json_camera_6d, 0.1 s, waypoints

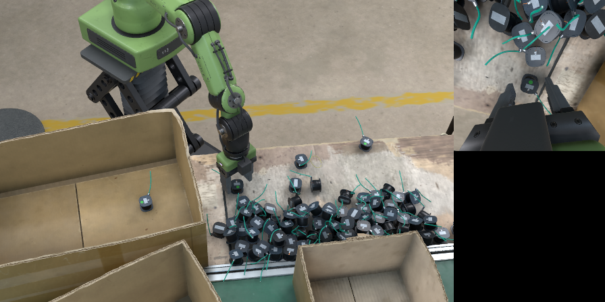R 28 82 1670, 3 66 75, -81 46 -37, 60. Camera 2148, 0 -63 -78
{"arm": {"position": [0.028, 0.082, 1.670], "rotation": [0.588, 0.596, -0.547, -0.808, 0.461, -0.367], "gripper": 0.060}}

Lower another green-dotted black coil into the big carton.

{"arm": {"position": [0.027, 0.093, 1.685], "rotation": [0.588, 0.594, -0.549, -0.808, 0.461, -0.367], "gripper": 0.060}}
